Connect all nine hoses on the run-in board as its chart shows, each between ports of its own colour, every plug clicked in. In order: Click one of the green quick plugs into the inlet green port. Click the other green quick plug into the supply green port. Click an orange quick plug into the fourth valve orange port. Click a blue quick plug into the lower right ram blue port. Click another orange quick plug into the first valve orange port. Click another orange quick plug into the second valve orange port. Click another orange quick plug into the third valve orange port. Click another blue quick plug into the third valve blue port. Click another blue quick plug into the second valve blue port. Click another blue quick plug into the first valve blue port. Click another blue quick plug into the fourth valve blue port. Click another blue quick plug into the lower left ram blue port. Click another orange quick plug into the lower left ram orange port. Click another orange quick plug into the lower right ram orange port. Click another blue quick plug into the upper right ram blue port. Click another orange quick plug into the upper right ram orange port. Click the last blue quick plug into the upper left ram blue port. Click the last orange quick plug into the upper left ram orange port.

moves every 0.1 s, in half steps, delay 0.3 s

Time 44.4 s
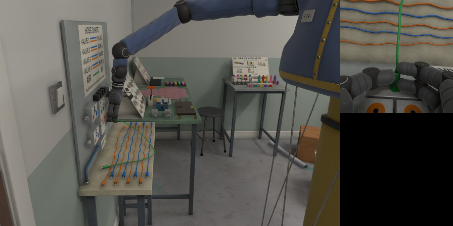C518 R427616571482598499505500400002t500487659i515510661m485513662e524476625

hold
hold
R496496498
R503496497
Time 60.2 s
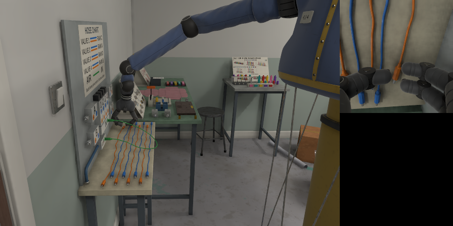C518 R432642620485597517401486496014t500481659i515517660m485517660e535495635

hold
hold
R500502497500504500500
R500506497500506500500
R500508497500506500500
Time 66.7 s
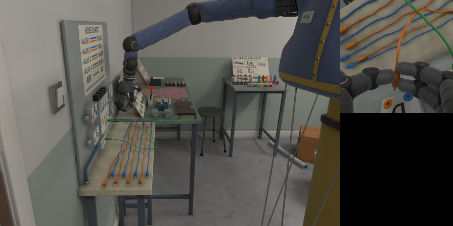C518 R438609596483599504456496410003t500486659i515510660m485513661e542477644

R500486449503462497500
R498488453502464499500
R492490461502470499500
R487492467503478500500
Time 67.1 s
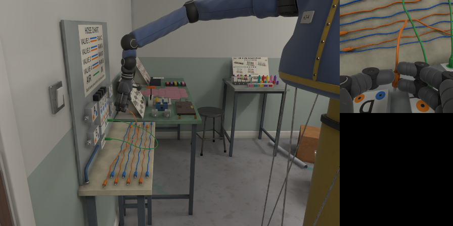C518 R438606584484599501486499401003t500486659i515510661m485513661e536474639

R482494478502486499500
R483496488500492500500
R487498493
R493500498
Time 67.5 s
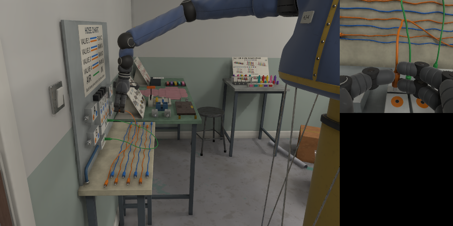C518 R435605578485599499504500400003t500486659i515510661m485513661e532474635

hold
R502498499
Rt500519487i500486491m500482490
hold
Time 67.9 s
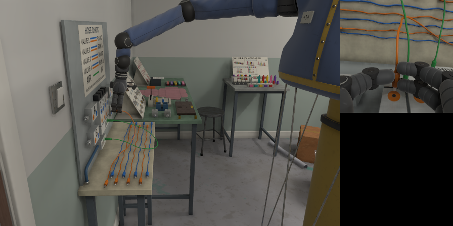C518 R432605577484599499506500400003t500486659i515510661m485513661e531474634

hold
R500498497
R496498495
R493498495503502500500
R492498496
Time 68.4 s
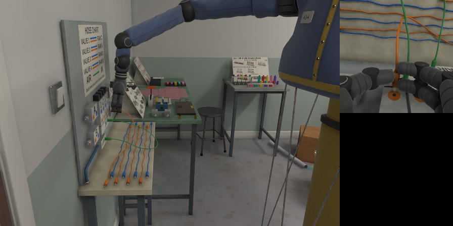C518 R432605577484599499505500400003t500486660i515510661m485513662e531474634

R492498496
R493498498
R493498498
R496498498
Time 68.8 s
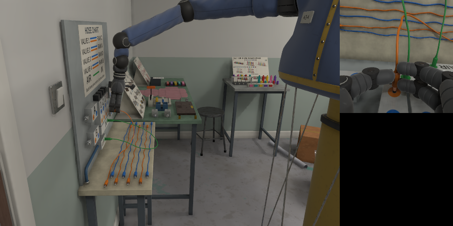C518 R429604577484599500505501400003t500486660i515510661m485513662e529474632

R497500497
hold
hold
hold
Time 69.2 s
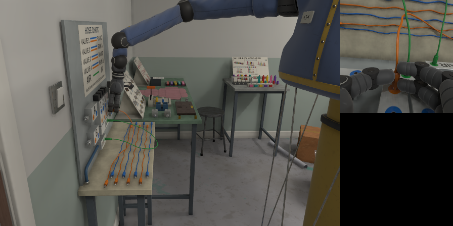C518 R428604577484599500505501400003t500486660i515510661m485513662e529474631

R496498498
R490498498
R488498497
R488496497e479510471
R485496497
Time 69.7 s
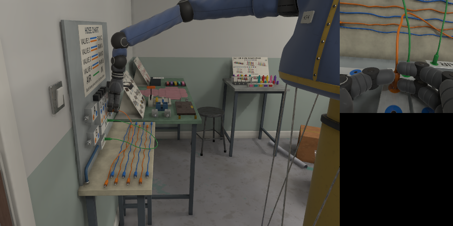C518 R427604577484599500505501400003t500486660i515510661m485513662e528474630

R482496497
hold
hold
R504498499
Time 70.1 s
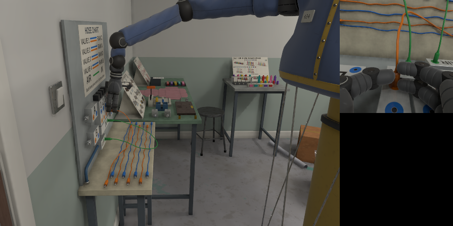C518 R426604577485599500505501400003t500486659i515510661m485513662e527473629

hold
R503498497
hold
hold
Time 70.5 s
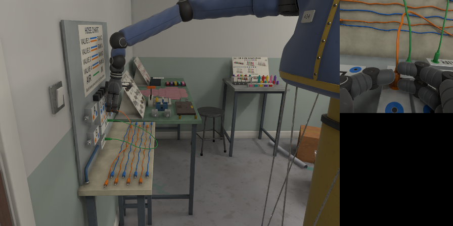C518 R426604577484599500505501400002t500486659i515510661m485513662e527474629

hold
R505496496
Ri500485491m500482489
R507498497t500514490i500490493m500487491
Rt500503496i500500497m500497495
Rt500496499i500506499m500504498
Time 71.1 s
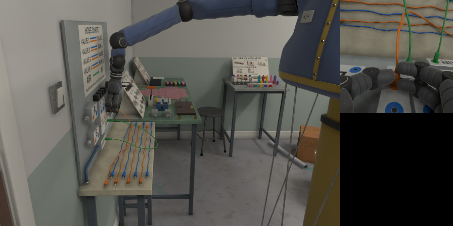C518 R426604577484599500505501400002t500486660i515510661m485513662e528473629

Rt500495499i500507499m500505498
Rt500495500i500507500
Ri500503500
R502500499t500499500
